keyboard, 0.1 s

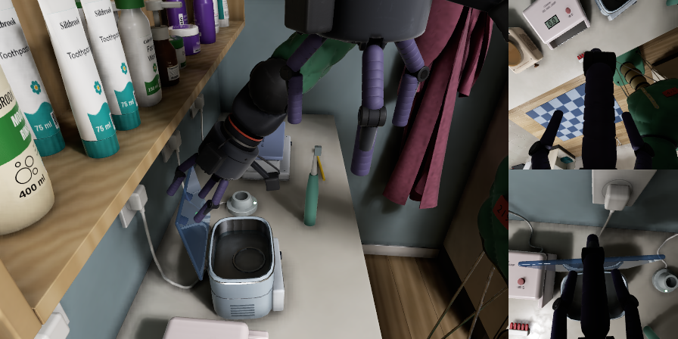R -116 362 464, -59 81 -1, -42 -29 86, 62. L 84 146 274, 0 100 0, 11 0 99, 102. Camera 587, -1 55 84, 100 2 0

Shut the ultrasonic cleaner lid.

-
